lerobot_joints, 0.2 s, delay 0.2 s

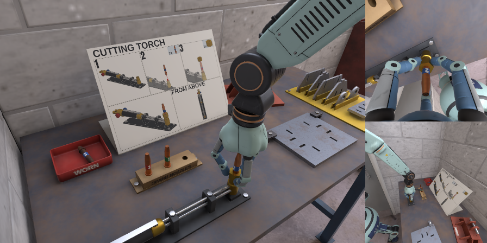R joints -27 11 125 -7 36 166, 318 173 79, 0 0 -100, -68 -73 0, 24, tips 0 -20 146, 17 10 146, -18 10 146. Torso joints 227. Base. Camera -10 422 497, 77 -28 -58, -32 -95 2
{"j1.pos": -27.3, "j2.pos": 10.8, "j3.pos": 125.0, "j4.pos": -7.5, "j5.pos": 35.5, "j6.pos": 166.0, "grip.pos": 17, "thumb_x.pos": 0.0, "thumb_y.pos": -19.7, "thumb_z.pos": 146.1, "index_x.pos": 16.9, "index_y.pos": 9.9, "index_z.pos": 146.1, "middle_x.pos": -17.5, "middle_y.pos": 9.7, "middle_z.pos": 145.9, "t1.pos": 226.7, "forward.pos": 0.0, "left.pos": 0.0, "turn_left.pos": 0.0}

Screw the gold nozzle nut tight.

{"j1.pos": -27.4, "j2.pos": 10.8, "j3.pos": 125.0, "j4.pos": -7.4, "j5.pos": 35.7, "j6.pos": 142.0, "grip.pos": 24, "thumb_x.pos": 0.0, "thumb_y.pos": -26.0, "thumb_z.pos": 146.2, "index_x.pos": 22.6, "index_y.pos": 12.8, "index_z.pos": 146.4, "middle_x.pos": -22.6, "middle_y.pos": 13.4, "middle_z.pos": 146.1, "t1.pos": 226.7, "forward.pos": 0.0, "left.pos": 0.0, "turn_left.pos": 0.0}
